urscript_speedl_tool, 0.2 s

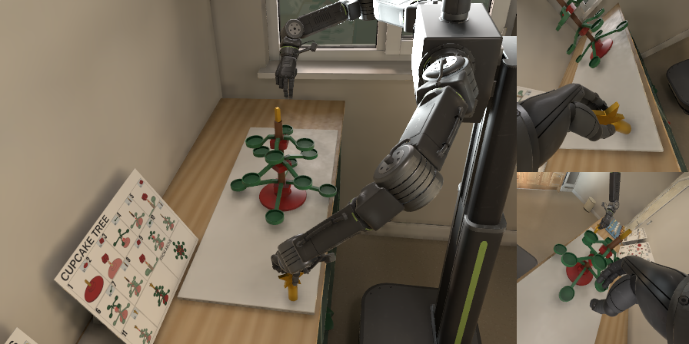R 53 697 1460, -4 100 -2, -25 -3 -97, 27, tips 12 19 104, 20 59 105, 5 59 105, -8 34 56, -18 32 50. L 15 900 820, 0 100 0, 26 0 -97, 18, tips 13 -23 105, 20 -55 106, 5 -52 106, -8 -34 55, -18 -32 50. Base. Camera 991, -4 57 82, 100 8 0

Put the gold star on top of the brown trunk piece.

speedl(in_tool([0.000, 0.000, 0.000, 0.00, 0.00, 0.00]), a=5) # right
rq_move(168) # right
set_thumb([0.000, 0.000, 0.000]) # right
set_index([0.000, 0.000, 0.000]) # right
set_middle([0.000, 0.000, 0.000]) # right
set_ring([0.000, 0.000, 0.000]) # right
set_little([0.000, 0.000, 0.000]) # right
speedl(in_tool([0.000, 0.000, 0.000, 0.00, 0.00, 0.00]), a=5) # left
rq_move(226) # left
set_thumb([0.000, -0.016, 0.000]) # left
set_index([0.000, 0.017, 0.000]) # left
set_middle([0.000, 0.018, 0.000]) # left
set_ring([0.000, 0.000, 0.000]) # left
set_little([0.000, 0.000, 0.000]) # left
set_base([0.000, 0.000, 0.00])
